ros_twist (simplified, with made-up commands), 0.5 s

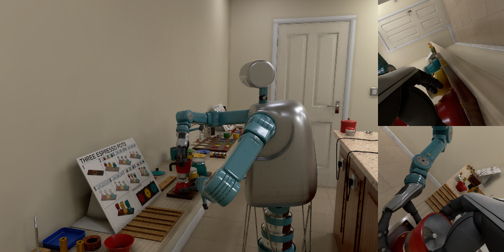R 435 80 163, 0 -1 -100, -11 99 -1, 65, tips 15 7 125, 24 87 126, 6 88 125. L 411 91 47, 89 -29 -34, 27 96 -10, 93, tips 15 7 124, 24 -101 126, 7 -101 125. Base. Camera -18 1403 551, 30 -94 -16, -95 -31 0

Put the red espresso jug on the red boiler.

right_twist: {linear: {x: -0.001, y: 0.001, z: -0.004}, angular: {x: 0.00, y: 0.00, z: 0.00}}
right_gripper: {position: 0.050}
right_thumb: {thumb_x: -0.002, thumb_y: -0.011, thumb_z: 0.004}
right_index: {index_x: -0.001, index_y: 0.004, index_z: 0.000}
right_middle: {middle_x: 0.002, middle_y: 0.004, middle_z: 0.000}
left_twist: {linear: {x: 0.036, y: -0.011, z: -0.014}, angular: {x: 0.00, y: 0.00, z: 0.00}}
left_gripper: {position: 0.074}
left_thumb: {thumb_x: 0.000, thumb_y: -0.017, thumb_z: 0.000}
left_index: {index_x: 0.000, index_y: 0.013, index_z: 0.000}
left_middle: {middle_x: 0.000, middle_y: 0.015, middle_z: 0.000}
cmd_vel: {linear: {x: 0.000, y: 0.000}, angular: {z: 0.000}}
